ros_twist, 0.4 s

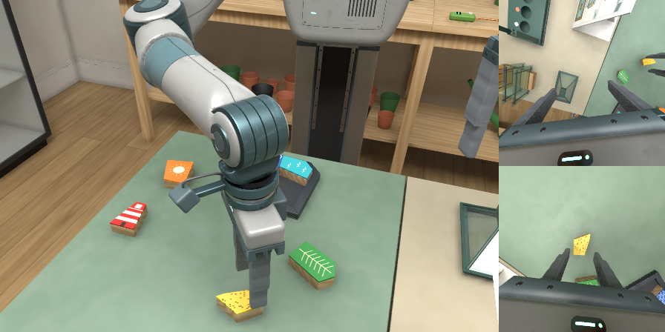R 761 -92 59, -1 0 -100, -88 -48 1, 59. L 670 228 285, 0 0 -100, 29 -96 0, 128. Camera 1161 -12 564, -79 -16 -59, -20 98 0

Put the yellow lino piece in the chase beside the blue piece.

right_twist: {linear: {x: 0.002, y: 0.000, z: -0.001}, angular: {x: 0.00, y: 0.00, z: 0.00}}
right_gripper: {position: 0.059}
left_twist: {linear: {x: 0.000, y: 0.000, z: 0.000}, angular: {x: 0.00, y: 0.00, z: 0.00}}
left_gripper: {position: 0.128}
